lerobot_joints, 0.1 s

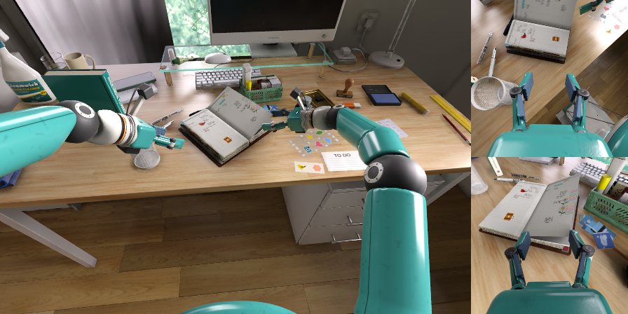R joints 10 58 53 53 53 77, 750 -148 84, 50 75 -43, 84 -54 3, 70. L joints -2 13 105 20 30 121, 566 155 188, 54 -45 -71, -64 -77 0, 60. Torso joints 468. Camera 139 -3 603, 65 -2 -76, -4 -100 0
{"right_j1.pos": 10.4, "right_j2.pos": 58.3, "right_j3.pos": 52.6, "right_j4.pos": 53.0, "right_j5.pos": 53.0, "right_j6.pos": 77.4, "right_grip.pos": 73, "left_j1.pos": -1.6, "left_j2.pos": 13.3, "left_j3.pos": 105.0, "left_j4.pos": 20.1, "left_j5.pos": 29.6, "left_j6.pos": 120.7, "left_grip.pos": 62, "t1.pos": 468.2}

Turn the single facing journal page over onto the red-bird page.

{"right_j1.pos": 10.1, "right_j2.pos": 58.2, "right_j3.pos": 52.0, "right_j4.pos": 52.8, "right_j5.pos": 53.3, "right_j6.pos": 80.3, "right_grip.pos": 73, "left_j1.pos": -1.6, "left_j2.pos": 13.3, "left_j3.pos": 105.0, "left_j4.pos": 20.2, "left_j5.pos": 29.6, "left_j6.pos": 120.6, "left_grip.pos": 63, "t1.pos": 468.3}
